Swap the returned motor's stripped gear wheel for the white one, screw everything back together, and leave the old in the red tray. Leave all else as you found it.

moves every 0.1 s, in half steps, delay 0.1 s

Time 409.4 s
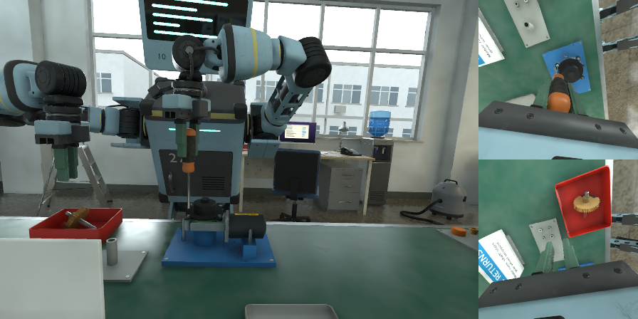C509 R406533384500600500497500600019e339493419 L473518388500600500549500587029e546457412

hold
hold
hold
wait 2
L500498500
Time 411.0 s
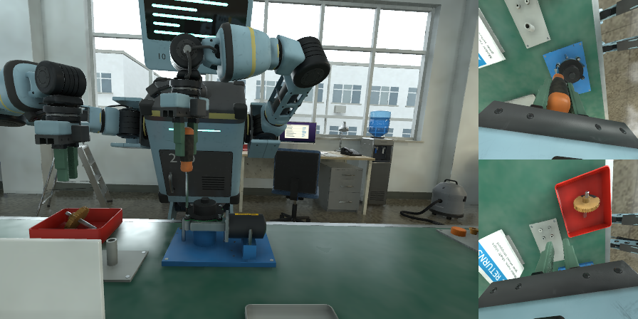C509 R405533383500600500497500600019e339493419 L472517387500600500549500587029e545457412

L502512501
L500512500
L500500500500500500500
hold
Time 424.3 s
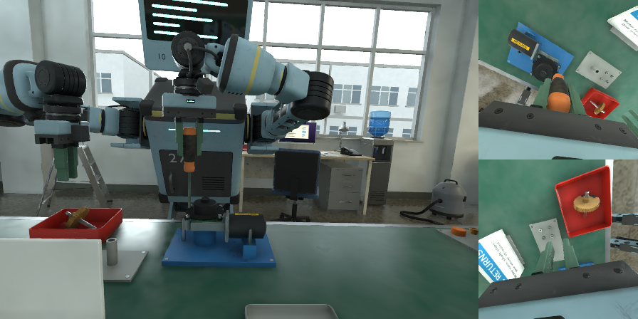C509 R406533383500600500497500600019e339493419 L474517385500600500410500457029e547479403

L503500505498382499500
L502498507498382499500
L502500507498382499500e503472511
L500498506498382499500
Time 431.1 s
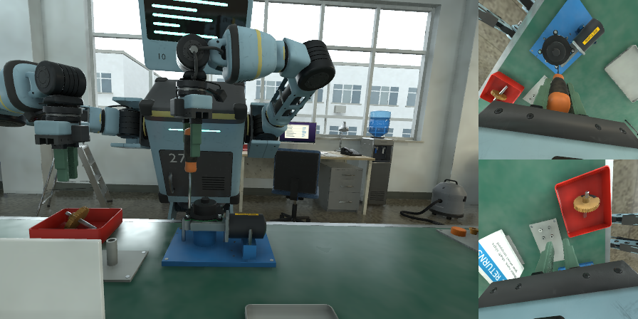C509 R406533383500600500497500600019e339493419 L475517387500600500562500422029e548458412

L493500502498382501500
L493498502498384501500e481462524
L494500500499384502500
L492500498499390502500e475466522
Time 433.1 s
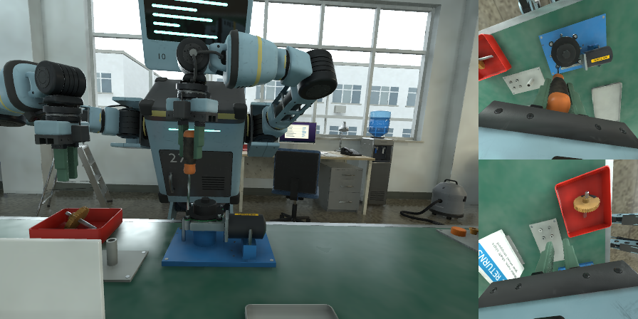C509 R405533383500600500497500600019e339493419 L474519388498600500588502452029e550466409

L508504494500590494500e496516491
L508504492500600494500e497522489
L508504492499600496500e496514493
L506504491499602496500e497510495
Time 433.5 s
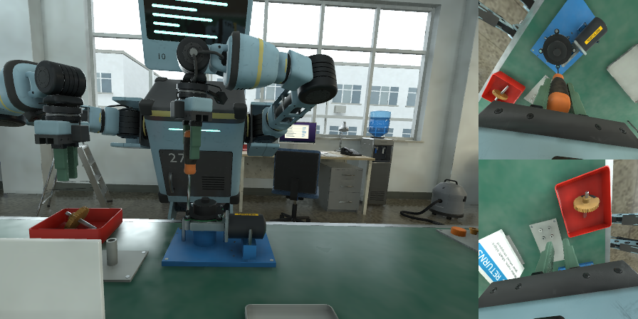C509 R405533383500600500497500600019e339493419 L475518387498600500545501411029e550469407

L504504491497604495500e494514492
L503504490497604495500e490514491
L501504490497606495500e486514490
L498504491497606495500e490516491
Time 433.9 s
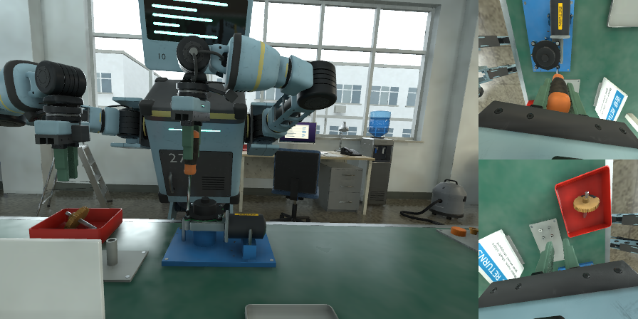C509 R405533384500600500497500600019e339493419 L475518386498600501470500404029e550473405

L498504493497606497500e489522489
L497504495499606498500
L495504495499604498500e489514493
L495502497499604498500
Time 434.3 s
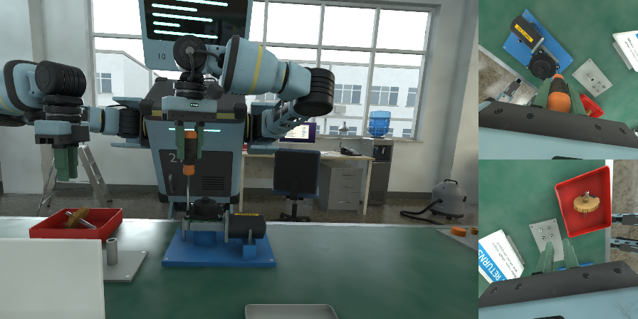C509 R405533383500600500497500600019e339493419 L474518384499600501411499454029e548478403

L494502500499606498500
R500500500 L502500501500470500500e501492502
hold
hold
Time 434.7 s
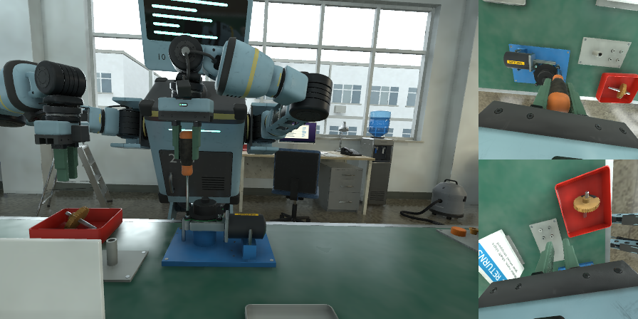C509 R405533383500600500497500600019e339493419 L473519384500600500401500488029e547478403

L500500500502488501500
L500500500
L499500502502502501500
L499500502502516501500
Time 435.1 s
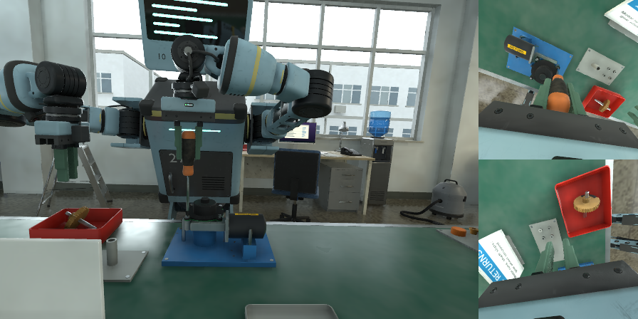C509 R405534383500600500497500600019e339493419 L474519384499600500403499477029e547478403

L498498501502522501500
L498494501502514501500
L499490502
hold
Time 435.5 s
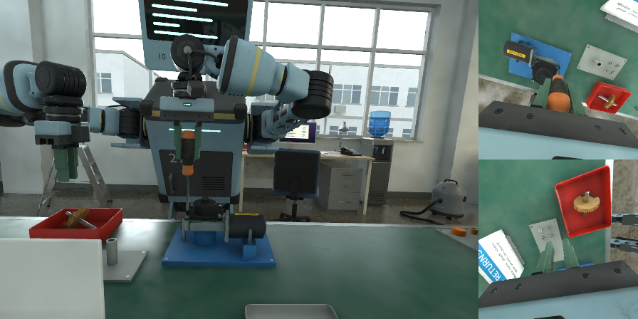C509 R405534383500600500497500600019e339493419 L474518384499600500401499488029e547479403

hold
hold
L499500498
hold
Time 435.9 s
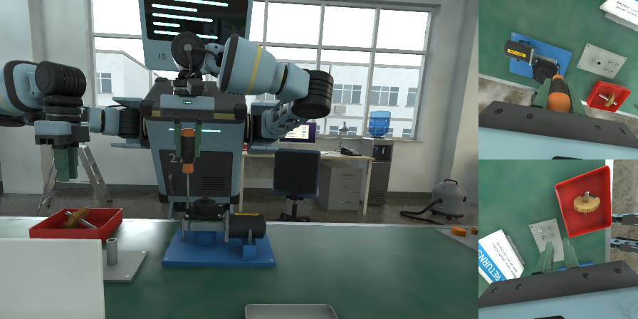C509 R405534383500600500497500600019e339493419 L474517384499600501401499488029e547479403

L498506499
L500512500
L500510500
L500504500
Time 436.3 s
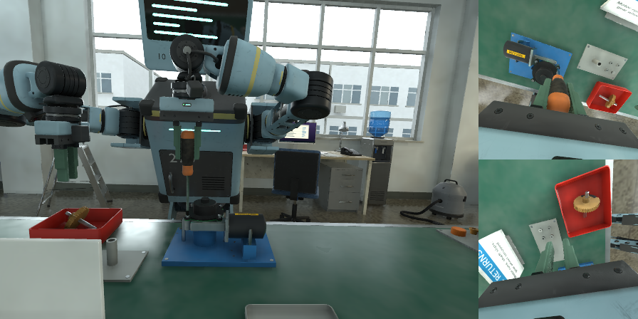C509 R406533384500600500497500600019e339493419 L473519384499600500401499488029e547479402

hold
hold
L499504504
L498504506
L498504508
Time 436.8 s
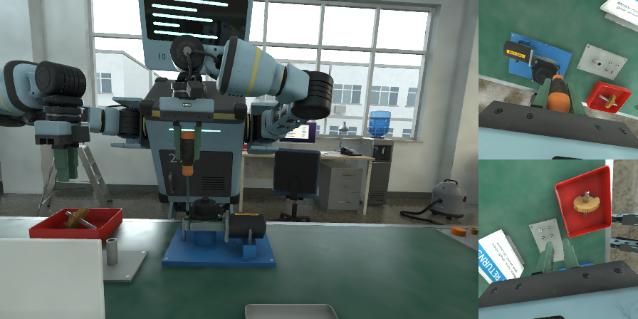C509 R405534383500600500497500600019e339493419 L473519384499600500401499488029e547479402

L497504512
L498504514
L498504514
hold
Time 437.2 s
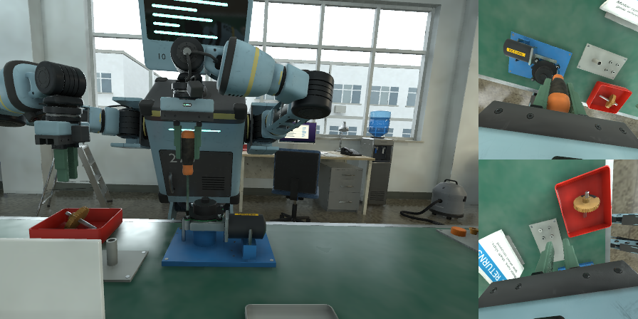C509 R405534383500600500497500600019e339493419 L473519385499600498401499488029e547479403

L498504508
L498504506
L499504502
L499496502
L499490502
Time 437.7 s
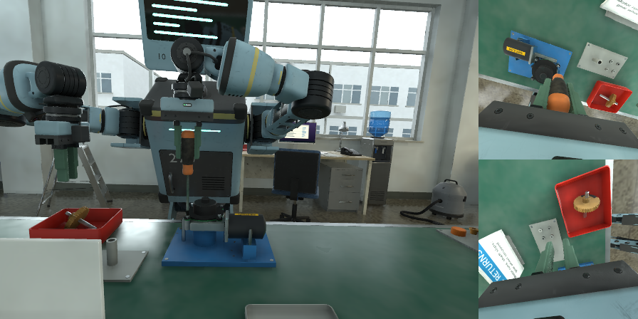C509 R405534383500600500497500600019e339493419 L473519386499600499401499488029e547479403

L499490504
hold
hold
hold
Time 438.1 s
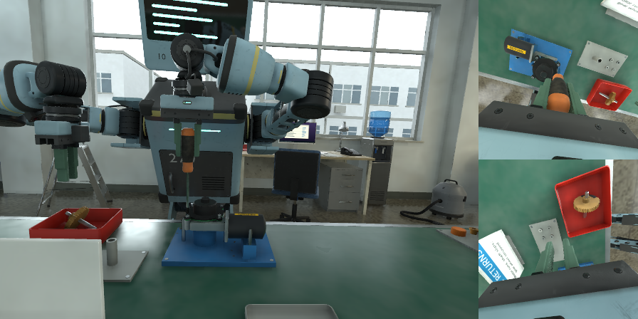C509 R405534384500600500497500600019e339493419 L473517386499600501401499488029e547479403

L502466501500490500500
L504434501500474500500e499442520
L508440500500440500500e504426530
L515464500498406499500e511444528
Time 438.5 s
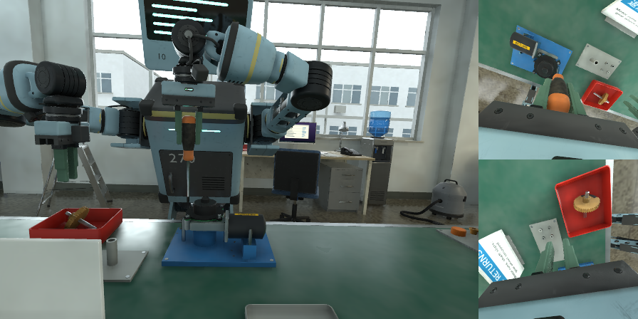C509 R405534384500600500497500600019e339493419 L474508386499600501406499465029e547469406

L516482500500392500500e513466520
L516490500501390498500e514472518
L516496500501394498500e513482514
L514498502500398500500e513486512
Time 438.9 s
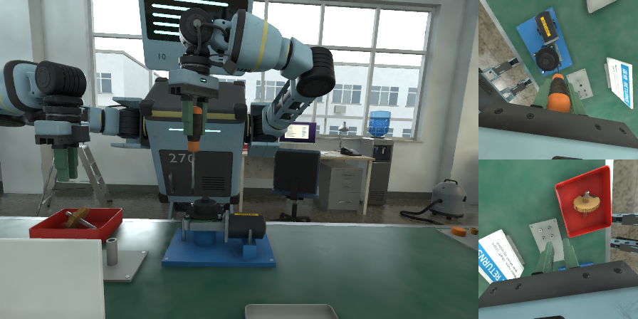C509 R406533383500600500497500600019e339493419 L477505386500600500452500412029e549464410

L515500500500396500500e512482516
L516498500500392500500e511474520
L516500502500388500500e511474522
L516498502500388500500e508472523
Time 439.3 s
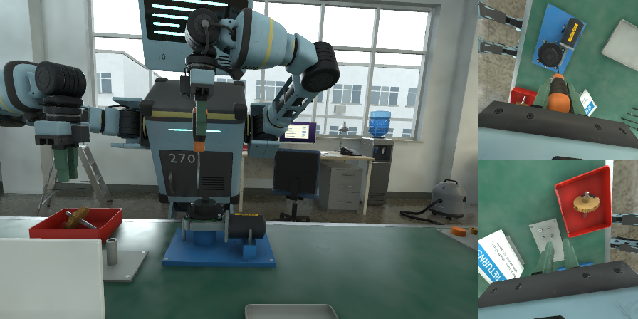C509 R405534383500600500497500600019e339493419 L481505387500600500540500408029e553458414

L516498500500388500500e508472523
L516498500500388500500e506470524
L516498500500388500500e505470526
L515498500500390500500e504470526
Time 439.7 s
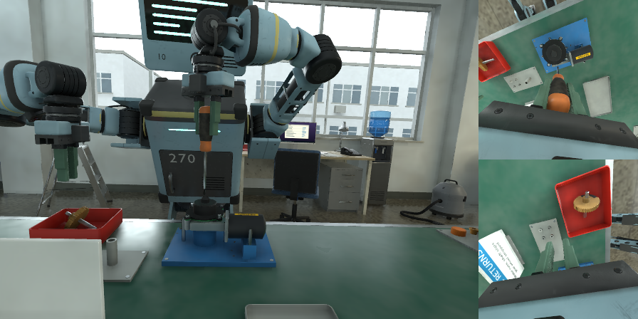C509 R405534383500600500497500600019e339493419 L484505387500600500591500459029e554453418

L515498500500390500500e501470527
L516500502500390500500e501470529
L516500502500392500500
L515498500500396500500e503482519
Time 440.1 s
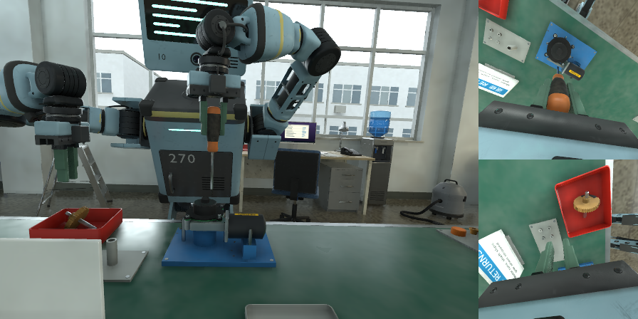C509 R405534383500600500497500600019e339493419 L487505387500600500592500540029e555447424

L515502500500398500500e514506502
L514504502500400500500e523520492
L515512500500408500500e525530484
L510518501500424500500e525538478
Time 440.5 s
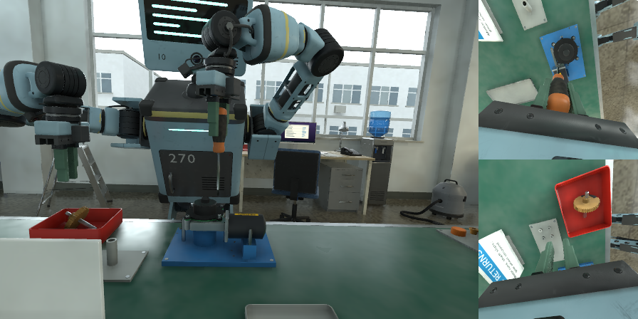C509 R405534383500600500497500600019e339493419 L490506387500600500539500592029e557447425

L506520500500446500500e518536478
L504510501500474500500e509518490
hold
hold
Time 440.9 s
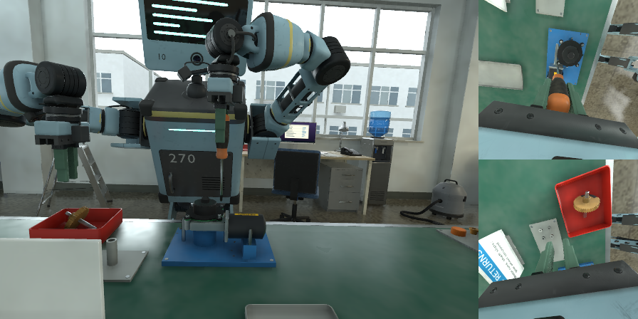C509 R405534383500600500497500600019e339493419 L492509387500600500507500600029e561453422

L500500500500500500500
hold
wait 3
L498514501e501516488
L495528503e504530478
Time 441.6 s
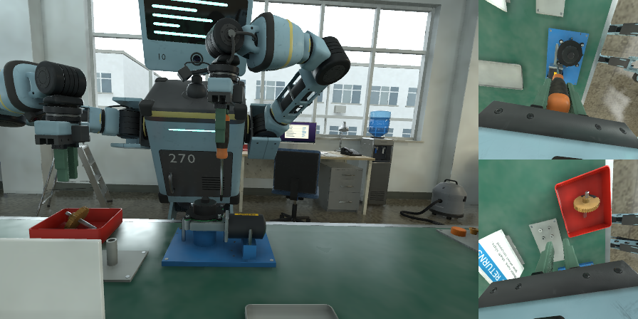C509 R405534384500600500497500600019e339493419 L492509387500600500507500600029e561454421

L496532501
L498528499
L500522500
L502516501
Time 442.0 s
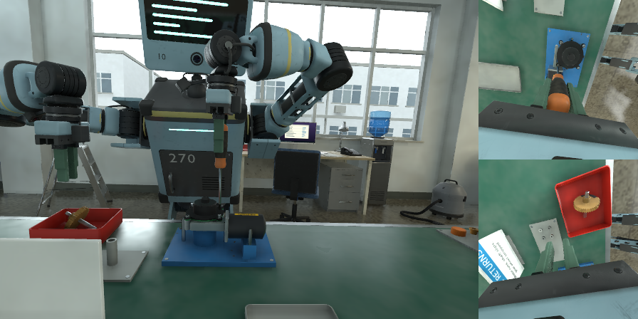C509 R405534383500600500497500600019e339493419 L491516388500600500508500600029e562458418

L502512501
L500510500500508500500
L499506502501548498500
L501504502501590498500
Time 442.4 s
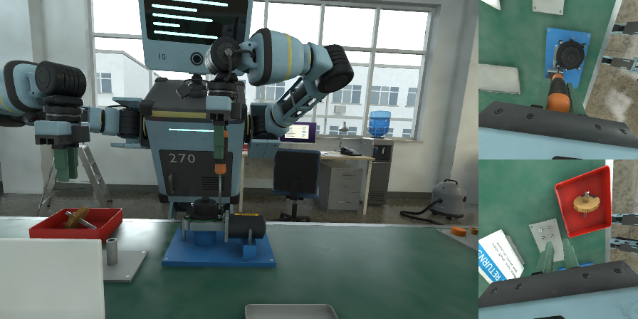C509 R405534384500600500497500600019e339493419 L491518388500600500510500600029e563459418

L505504503502610501500e509528488
L508504502502614501500
L506504502501616498500
L506504502501616498500e505526489
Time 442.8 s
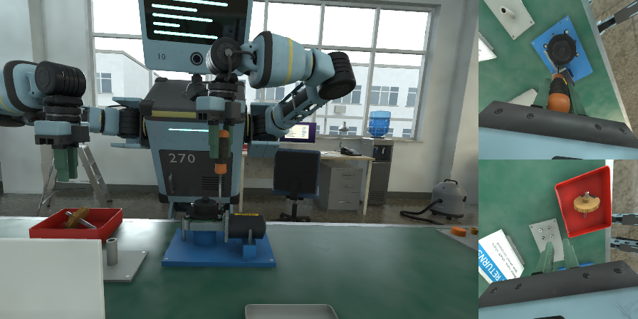C509 R405534384500600500497500600019e339493419 L492518388499600500582501558029e565467415

L506504500501610498500
L507504498501606498500e503514495
L507504498501608498500
L507504496501612498500e502516494
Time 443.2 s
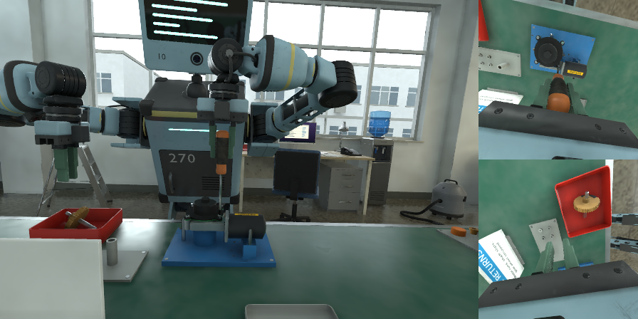C509 R405534384500600500497500600019e339493419 L492518388499600500599501489029e566470413

L505504495501614498500
L506504493501614498500
L504504493499614498500e497522489
L504504493499614498500e496518491
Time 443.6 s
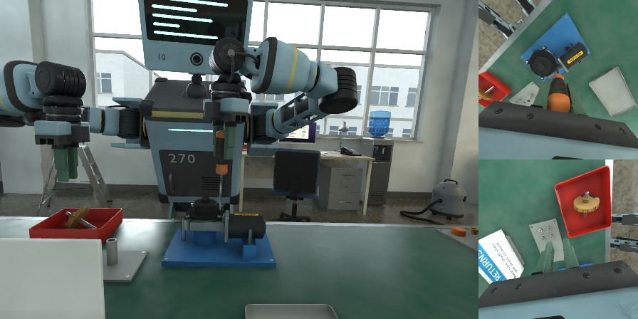C509 R405534384500600500497500600019e339493419 L493518387499600501557501418029e566475412

L502504494499614498500e494518490
L500504494499616498500
L500504494499614498500
L500504494498614499500e494516492
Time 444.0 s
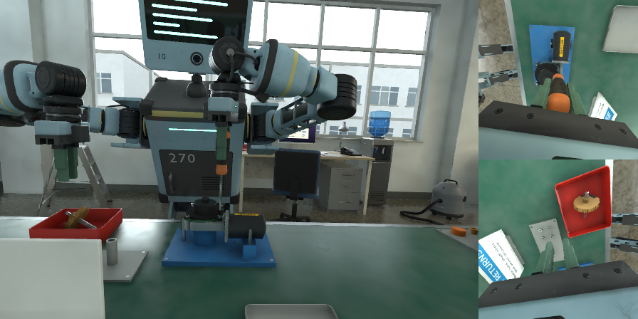C509 R405534384500600500497500600019e339493419 L493518386499600501475501403029e565479409

L497504495498616499500
L497504495498616499500
L495504497498614499500e494518492
L496504499500614500500
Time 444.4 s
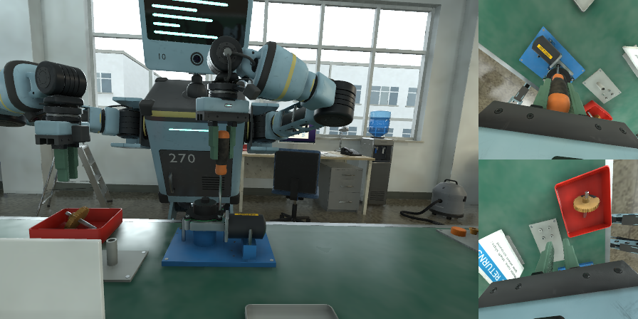C509 R405534384500600500497500600019e339493419 L492518386500600501410500456029e563484407

L496504499500614500500
L496504501500610500500e495514495
L498498499500548500500e493512494
L501490498498468499500
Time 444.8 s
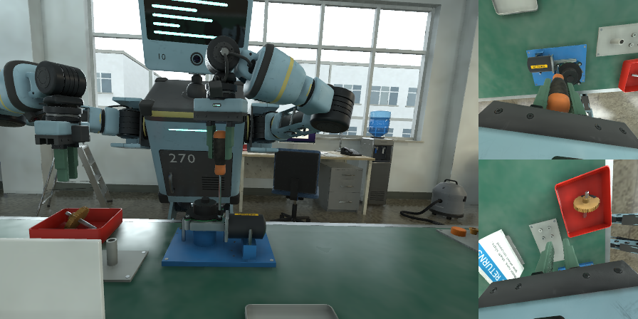C509 R405534384500600500497500600019e339493419 L491518386500600501407500538029e562487406

L504490499498416499500
L504494499498394499500e510480509
L504498499498386499500
L506498500500382500500
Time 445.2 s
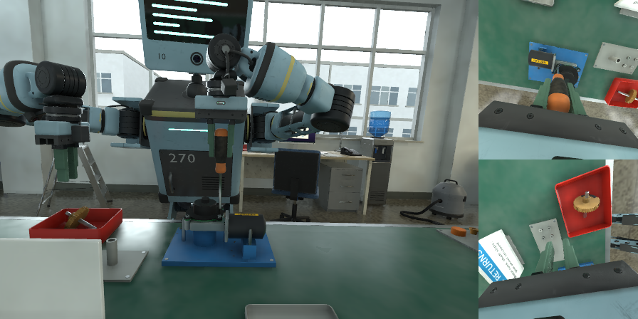C509 R406534384500600500497500600019e339493419 L492517385500600500402500479029e563485407

L506500502500382500500e506482508
L503500503501382498500
L503500505499382498500e506476510
L503500505498382499500
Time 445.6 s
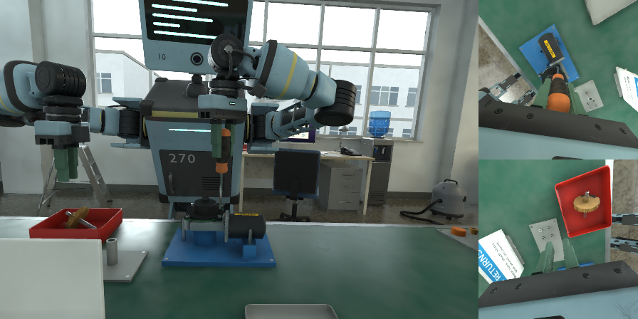C509 R406534383500600500497500600019e339493419 L493517386500600500455500411029e564481409

L503500505500384500500
L501500504500382500500e505474512
L501500504500382500500
L498498506500382500500
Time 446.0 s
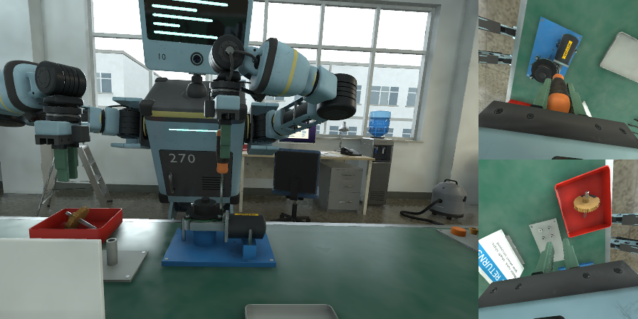C509 R406534383500600500497500600019e339493419 L494517387500600500529500404029e565477410

L497500505500382500500e499474510
L497500503499382498500
L497500503498382499500
L495500503500384500500e497476510
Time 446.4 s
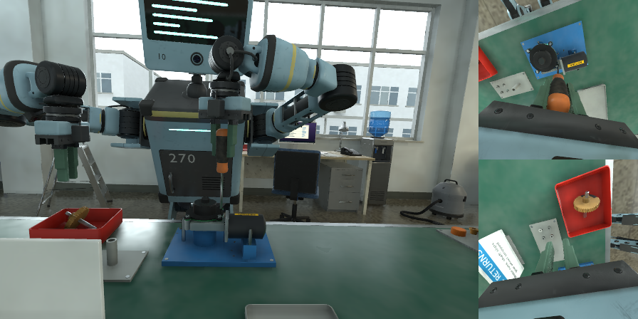C509 R406533383500600500497500600019e339493419 L493517388500600500593500463029e565472413

L496500501500384500500
L494500498498382499500
L494500498498382499500e493470513
L496498499500386500500
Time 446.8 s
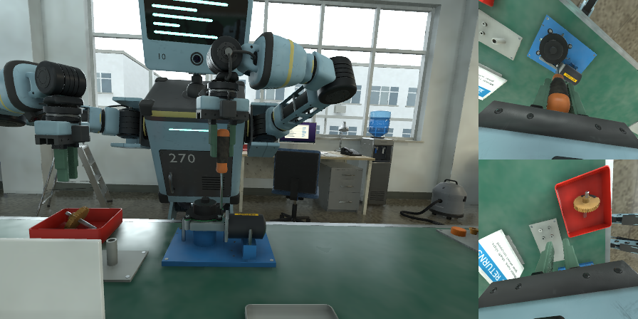C509 R405534383500600500497500600019e339493419 L492517388500600500582500558029e564465415

L498504499500416500500
L499510498500456500500
L499510498500482500500
hold
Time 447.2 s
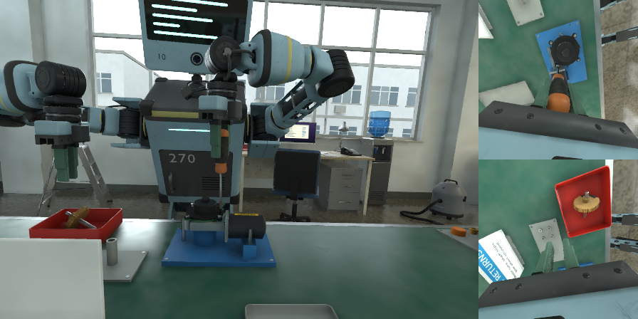C509 R405533384500600500497500600019e339493419 L491517388500600500543499590029e563462416

L500510500
hold
Re499492502 Le504496499
L501500498
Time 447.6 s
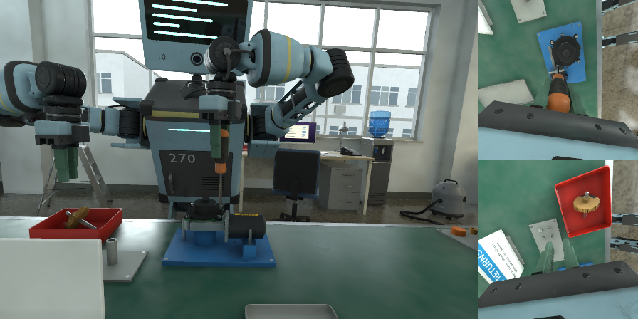C509 R405534384500600500497500600019e339493419 L491518388501600500541500591029e563462416

L501488498
L500484500
hold
hold
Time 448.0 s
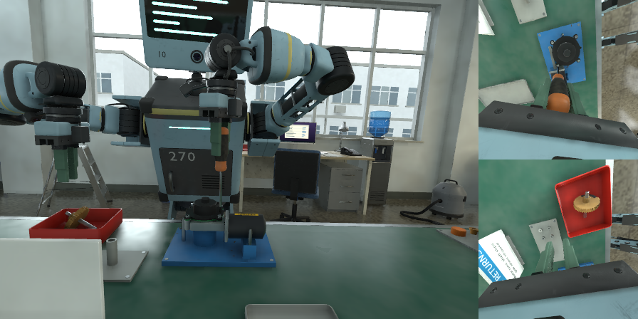C509 R406534383500600500497500600019e339492420 L491516388500600500541499591029e563461416

hold
L497506495
L494510490
hold
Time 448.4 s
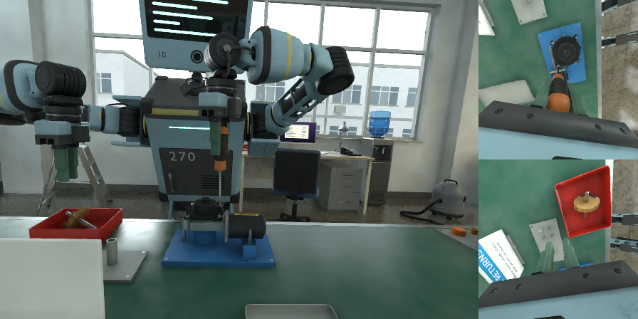C509 R406534384500600500497500600019e339492420 L491516387500600501541499591029e563461416

hold
L500500500
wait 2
L500504500
L500508500
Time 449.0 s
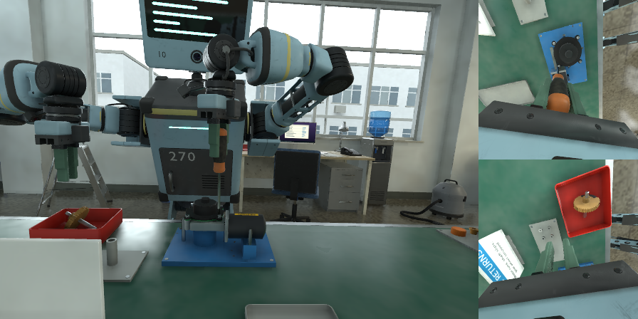C509 R405534383500600500497500600019e339492420 L491517387500600500541500591029e562461415

L500512500
L500500500
hold
hold
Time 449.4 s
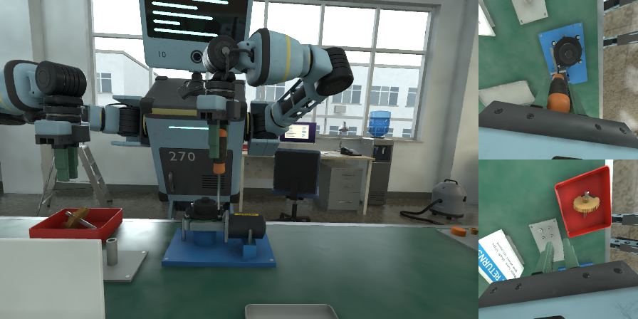C509 R405534384500600500497500600019e339492420 L490517387500600500541500591029e562462415

hold
hold
hold
L500502500
L500506500
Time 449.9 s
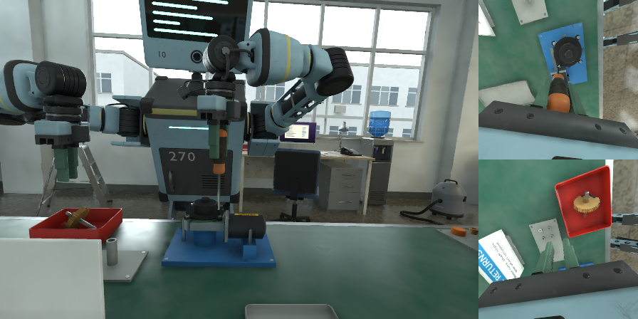C509 R405534383500600500497500600019e339492420 L491518387500600500541500591029e562462415

hold
hold
hold
L501502502500548500500
L503502505500598500500e506522491
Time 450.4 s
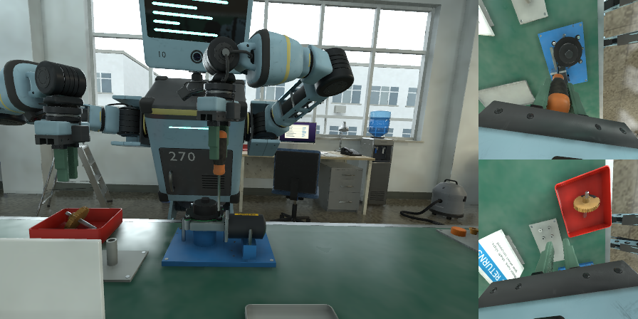C509 R405534384500600500497500600019e339492420 L491518387500600500541500591029e562462415

L503502505502616501500
L505502503502620501500
L505502503500618500500e508526492
L506502502501618498500
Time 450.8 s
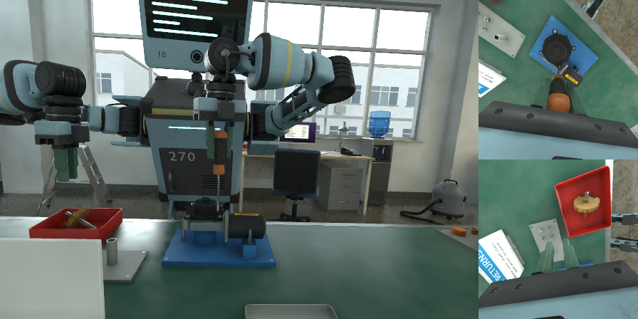C509 R405534384500600500497500600019e339492420 L491518388499600500597501523029e565469413

L506502500499618498500e502520492
L509502498499618498500
L509502496499618498500
L507502496499618498500e502518494
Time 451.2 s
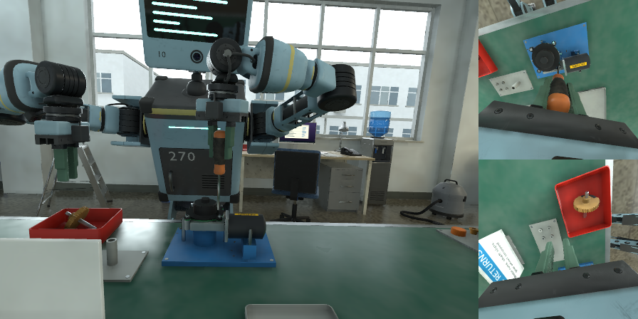C509 R405533384500600500497500600019e339492420 L492518388499600501585501448029e565473411

L506502493498618499500
L506502491496618499500
L504502491496618499500e500518494
L503502490496620499500e499512496
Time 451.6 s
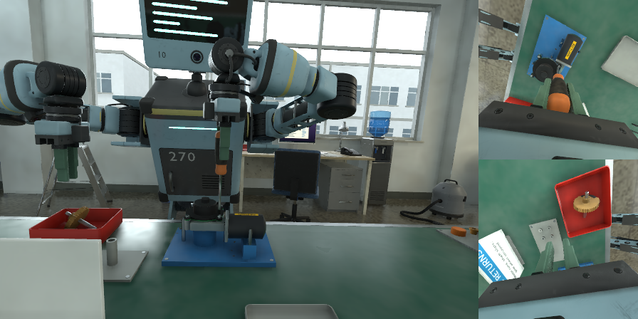C509 R405533384500600500497500600019e339492420 L493518387499600502502502400029e565480409

L501502490496618501500e496518493
L499502489496618501500e494518492
L497502489496618501500e494518492
L496502491495618503500e495514495
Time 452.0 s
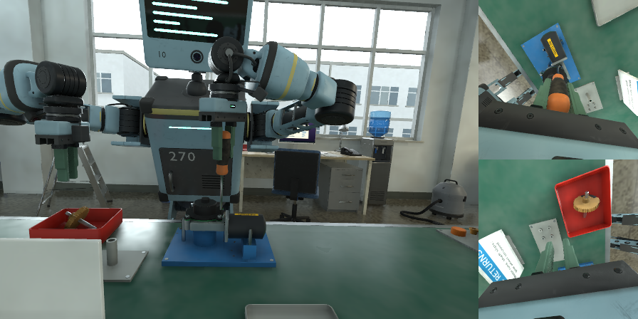C509 R406533384500600500497500600019e339492420 L493518386500600502431502428029e564482408

L496502493497618503500
L493502494497618503500
L493502496497618503500e494514492
L493502496499610504500e497510497
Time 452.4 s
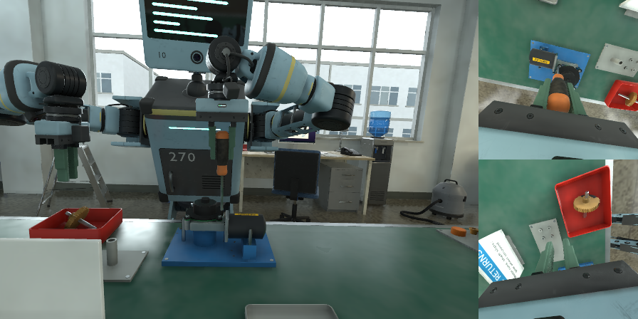C509 R405533384500600500497500600019e339492419 L493518385501600502400501508029e562486406

L495502497499570504500e499510498
hold
hold
hold
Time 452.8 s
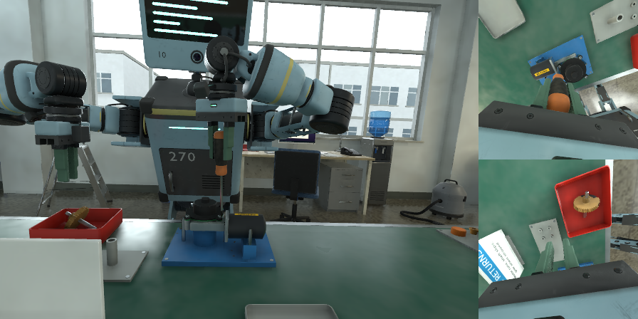C509 R406534384500600500497500600019e339492419 L492518385501600501418500557029e561488405

hold
Re501500498 L496494499497464503500e507480506
L496488499498428501500
L498488499498402501500
